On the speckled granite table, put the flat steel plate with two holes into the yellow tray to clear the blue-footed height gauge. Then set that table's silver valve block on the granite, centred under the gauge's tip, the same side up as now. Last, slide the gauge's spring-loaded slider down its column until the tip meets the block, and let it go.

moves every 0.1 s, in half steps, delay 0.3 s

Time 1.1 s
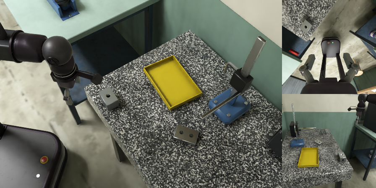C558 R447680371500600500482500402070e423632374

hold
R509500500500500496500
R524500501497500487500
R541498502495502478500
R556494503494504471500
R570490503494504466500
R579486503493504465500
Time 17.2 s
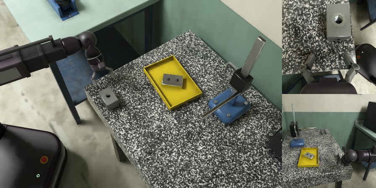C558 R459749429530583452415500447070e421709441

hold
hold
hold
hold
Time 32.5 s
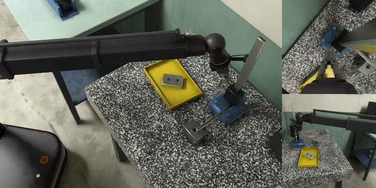C558 R582718411544590491481500402000e536675411

R503500499
R503488499e503486499
R500472500e500470500
R500456500e497460501
R500446500e496456500
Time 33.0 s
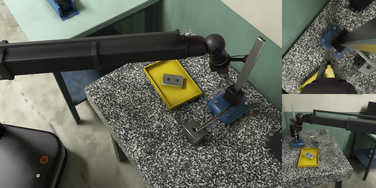C558 R582719411544590491481500402000e536675411

R500444500e496456500
R500446500e497456501
R500448500e500458500
R500446500e500458500
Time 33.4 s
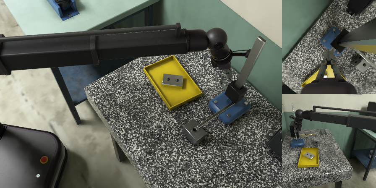C558 R582710411544589491481500402000e536667411

R500448500e500458500
R500448500e500458500
R500454500e503458499
R500466500e505464498
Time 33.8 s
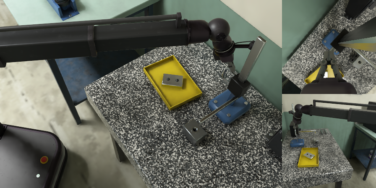C558 R582700411545589491481500402000e535657411

hold
hold
hold
hold
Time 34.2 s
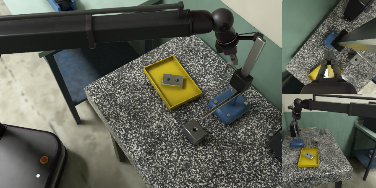C558 R582691411544590491481500402000e536648411

R500498500
R498498499
R484498501
R463498502500496500500
R442498505500492500500
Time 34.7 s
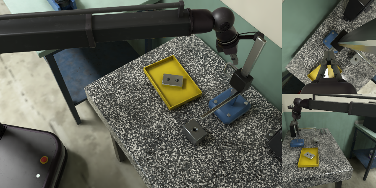C558 R582691411543590491481500402000e536647411

R428500507500490500540
R423500507500490500540
R424502505502490501540
R435502506501490503540
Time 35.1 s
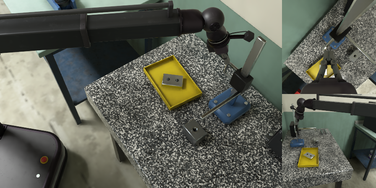C558 R572691411544590493485500401000e528647410

R446502505501492503540
R462502504501496503540
R475500501499498502529
R487500500
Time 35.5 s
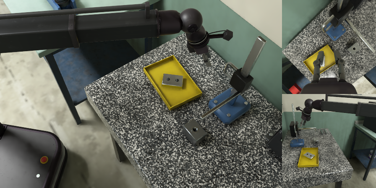C558 R557691412544590497492500400034e512647410

hold
hold
hold
hold
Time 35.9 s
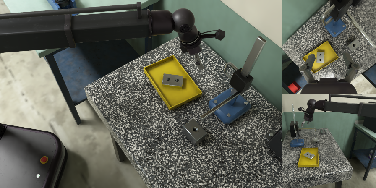C558 R552691413543590497494500400070e506647410

hold
hold
hold
hold
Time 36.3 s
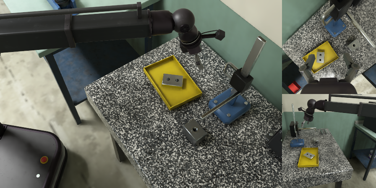C558 R552691413543590497494500400070e506647410

hold
hold
hold
hold
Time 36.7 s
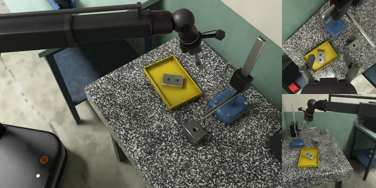C558 R552691413543590497494500400070e506647410

done
